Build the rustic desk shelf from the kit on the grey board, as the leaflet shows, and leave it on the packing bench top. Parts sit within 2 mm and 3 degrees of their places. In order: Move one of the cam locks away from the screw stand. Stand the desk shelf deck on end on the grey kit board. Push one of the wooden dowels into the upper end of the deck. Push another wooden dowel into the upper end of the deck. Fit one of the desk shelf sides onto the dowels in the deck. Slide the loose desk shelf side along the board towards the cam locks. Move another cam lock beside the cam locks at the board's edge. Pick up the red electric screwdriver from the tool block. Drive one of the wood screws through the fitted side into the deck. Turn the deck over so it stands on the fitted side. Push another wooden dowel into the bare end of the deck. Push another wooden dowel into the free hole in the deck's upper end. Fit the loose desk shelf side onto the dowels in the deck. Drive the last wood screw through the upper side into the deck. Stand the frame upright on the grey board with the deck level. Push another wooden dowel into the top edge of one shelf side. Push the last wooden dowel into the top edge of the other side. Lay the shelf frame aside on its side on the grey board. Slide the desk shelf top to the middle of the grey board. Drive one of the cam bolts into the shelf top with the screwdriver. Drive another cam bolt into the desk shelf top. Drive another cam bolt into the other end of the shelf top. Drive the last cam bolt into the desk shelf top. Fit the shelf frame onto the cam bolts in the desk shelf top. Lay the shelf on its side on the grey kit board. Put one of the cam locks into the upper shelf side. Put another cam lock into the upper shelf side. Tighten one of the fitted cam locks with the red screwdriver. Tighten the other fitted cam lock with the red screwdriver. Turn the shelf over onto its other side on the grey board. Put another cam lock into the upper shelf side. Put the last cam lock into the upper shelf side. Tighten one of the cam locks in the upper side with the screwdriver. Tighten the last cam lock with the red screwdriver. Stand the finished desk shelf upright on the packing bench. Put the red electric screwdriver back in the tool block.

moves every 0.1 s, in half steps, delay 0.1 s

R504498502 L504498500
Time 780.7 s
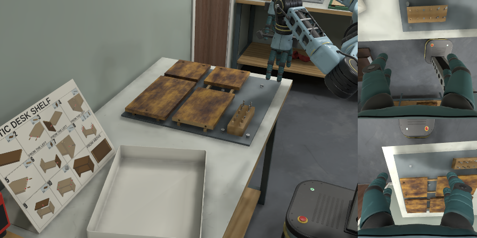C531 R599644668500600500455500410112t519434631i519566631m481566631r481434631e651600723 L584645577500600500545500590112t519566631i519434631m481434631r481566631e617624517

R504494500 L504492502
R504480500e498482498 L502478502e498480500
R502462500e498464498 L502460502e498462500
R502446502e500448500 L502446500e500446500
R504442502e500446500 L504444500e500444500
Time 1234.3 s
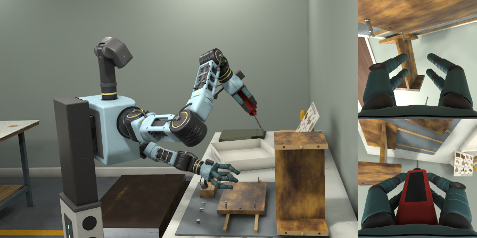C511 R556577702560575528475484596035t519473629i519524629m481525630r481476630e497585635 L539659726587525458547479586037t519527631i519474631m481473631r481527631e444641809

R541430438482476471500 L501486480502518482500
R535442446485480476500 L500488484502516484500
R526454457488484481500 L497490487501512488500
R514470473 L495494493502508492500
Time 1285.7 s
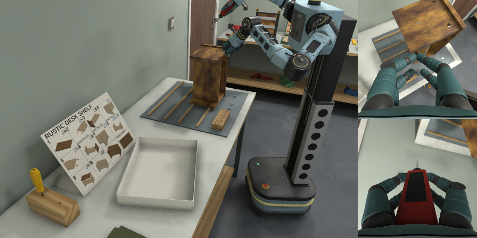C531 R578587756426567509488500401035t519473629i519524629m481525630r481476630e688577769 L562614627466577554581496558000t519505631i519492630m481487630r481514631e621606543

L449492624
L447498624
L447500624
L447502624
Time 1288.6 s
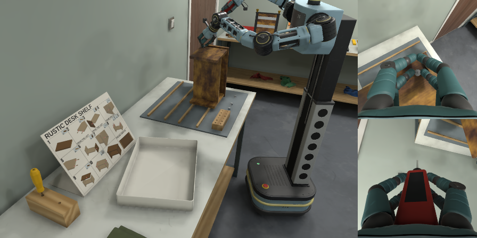C531 R578587756426567509488500401035t519473629i519524629m481525630r481476630e688577769 L537622683467577555582495556000t519505631i519492630m481487630r481514631e604598596

hold
hold
Lt500499499i500502499m500504499r500496499
L502498496t500506500i500497500m500500499r500500499
Lt500512501i500491501m500496501r500503501
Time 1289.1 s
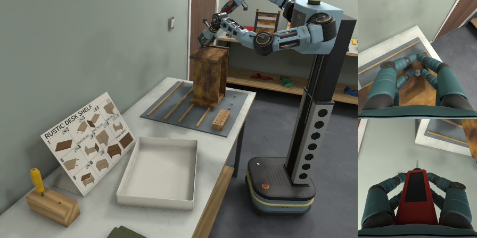C531 R578587756426567509488500401035t519473629i519524629m481525630r481476630e688577769 L537622683467577555582495556000t519505630i519491630m481487631r481514631e604598596

Lt500513501i500490501m500495501r500504501
Lm500495501r500504501
Lr500504500
Lt500501500m500498500r500504500
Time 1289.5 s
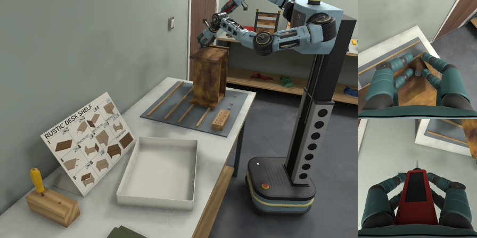C531 R578587756426567509488500401035t519473629i519524629m481525630r481476630e688577769 L537622683467577555582495556020t519519631i519482631m481483631r481517631e604598596

L504498498
hold
Lm500499500r500501500
L504494498
L504490498
L504486498r500500501e496488502
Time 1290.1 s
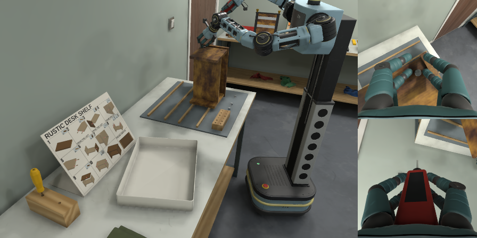C531 R578587756426567509488500401035t519473629i519524629m481525630r481476630e688577769 L537621683467577555582495556022t519519631i519481631m481481631r481520631e604597596

Lr500499500e496488500
L502494496
hold
hold
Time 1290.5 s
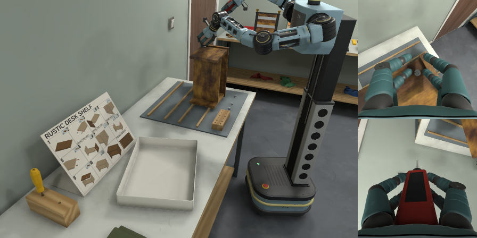C531 R578587756426567509488500401035t519473629i519524629m481525630r481476630e688577769 L537620683467577555582495556022t519519631i519481631m481481631r481519631e603596595

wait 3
L504498496
hold
hold
L508472494
L516450490
L548448478
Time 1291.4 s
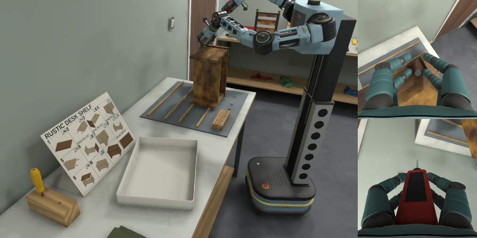C531 R578587756426567509488500401035t519473629i519524629m481525630r481476630e688577769 L537618683467577555582495557022t519519631i519481631m481481631r481519631e603595595

L582466461
L612484451
L622494443
L626500445e517538424
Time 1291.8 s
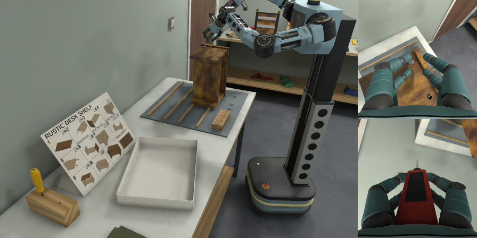C531 R578587756426567509488500401035t519473629i519524629m481525630r481476630e688577769 L550612677466576555582496557022t519519631i519481631m481481631r481519631e604601583

L624502445
L624506445
L620514443
L606540441498502498500
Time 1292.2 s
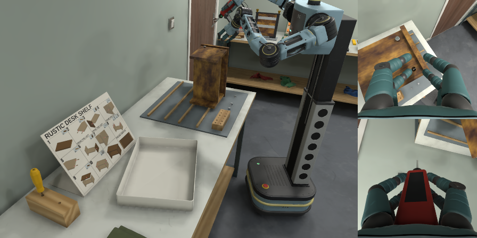C531 R578587756426567509488500401035t519473629i519524629m481525630r481476630e688577769 L570613668466576555582496557022t519519631i519481631m481481631r481519631e608607571

L584566441
L552596446496502498500
L522612452e553538436
L502622458496502500500
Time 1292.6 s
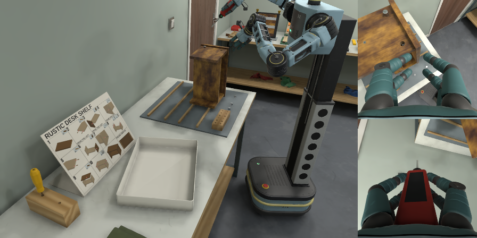C531 R578587756426567509488500401035t519473629i519524629m481525630r481476630e688577769 L583624659466577554582496556022t519519631i519481631m481481631r481519631e616615559

L494624460
L492626460498504500500
L490626460498504500500
L490624460498502502500
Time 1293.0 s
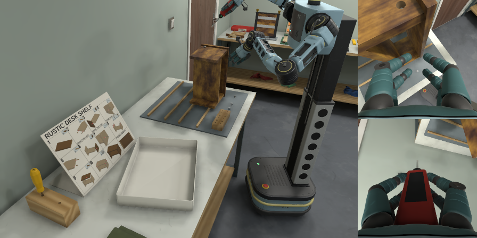C531 R578587756426567509488500401035t519473629i519524629m481525630r481476630e688577769 L581645652467578554583497555022t519519631i519481631m481481631r481519631e625620551

L490624460496502502500e536516478
L490624462e532514484
L488624460e526514490
L490624464498500502500e526518498
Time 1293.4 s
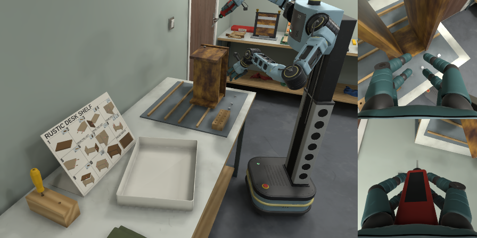C531 R578587756426567509488500401035t519473629i519524629m481525630r481476630e688577769 L579667646467578553584499554022t519519631i519481631m481481631r481519631e631623548

L490622464498500502500
L494618472
L498610480
L500592490
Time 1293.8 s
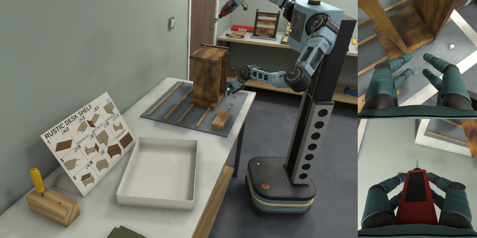C531 R578587756426567509488500401035t519473629i519524629m481525630r481476630e688577769 L577688641467579552584500554022t519519631i519481631m481481631r481519631e635626550

L502572494
L502542498
hold
hold
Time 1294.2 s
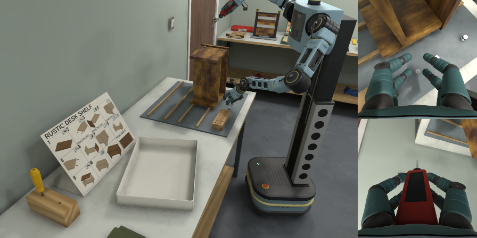C531 R578587756426567509488500401035t519473629i519524629m481525630r481476630e688577769 L577700640467579552584500554022t519519631i519481631m481481631r481519631e636629553

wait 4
L500498498
hold
hold
hold
L502510500500502500500
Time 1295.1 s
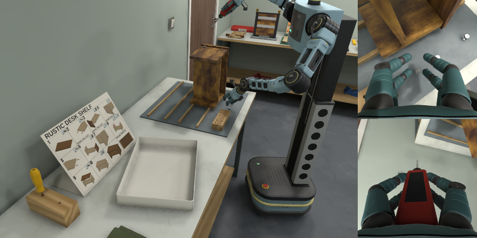C531 R578587756426567509488500401035t519473629i519524629m481525630r481476630e688577769 L577700640467579552584500554022t519519631i519481631m481481631r481519631e636629553

L502520502
L502528502
L502526502
L502524500
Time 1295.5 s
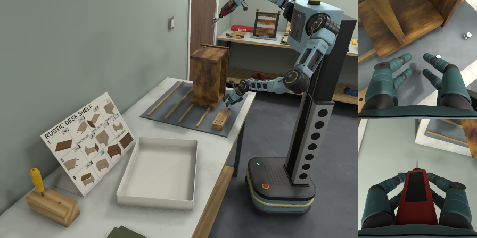C531 R578587756426567509488500401035t519473629i519524629m481525630r481476630e688577769 L577703641467579552585500553022t519519631i519481631m481481631r481519631e635630555

L502520498
L502514498
L502508498
L502502498
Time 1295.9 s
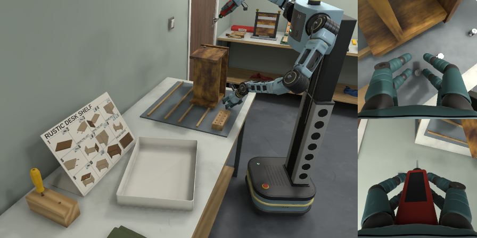C531 R578587756426567509488500401035t519473629i519524629m481525630r481476630e688577769 L577707641468579552585500553022t519519631i519481631m481481631r481519631e635631556

hold
hold
Lt500494500i500505500m500505500r500495500
hold
Lt500494500i500505500m500505500r500495500
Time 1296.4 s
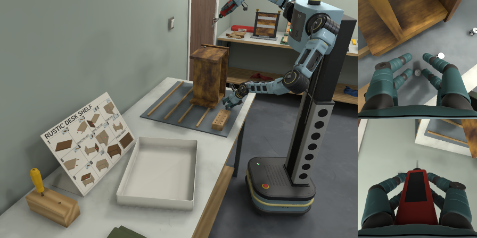C531 R578587756426567509488500401035t519473629i519524629m481525630r481476630e688577769 L577707641467579552585500553014t519515631i519484631m481484631r481516631e636631556

Lt500494500i500505500m500505500r500495500
Lt500494500i500505500m500505500r500495500
Lt500494500i500505500m500501500r500501500
Lt500495500i500505500r500501500
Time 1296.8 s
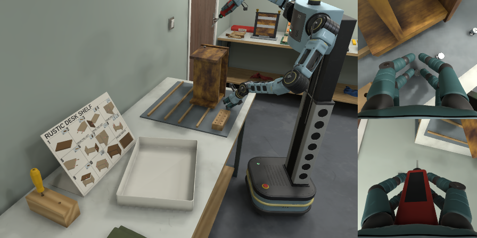C531 R578587756426567509488500401035t519473629i519524629m481525630r481476630e688577769 L577707641467579552585500553002t519508631i519490631m481486632r481514632e636631556

L502500498i500505500m500500499
Lt500498499i500502499m500504499r500496499
Lt500495498i500506497m500509497r500491497
Lt500497498i500504498m500507498r500493498
